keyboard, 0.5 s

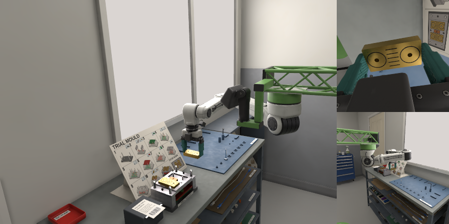R 94 571 1270, 0 100 0, -81 0 59, 90. Base. Camera 717, -2 26 96, 100 6 0

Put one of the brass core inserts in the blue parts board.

> d70 f3 w115 x10
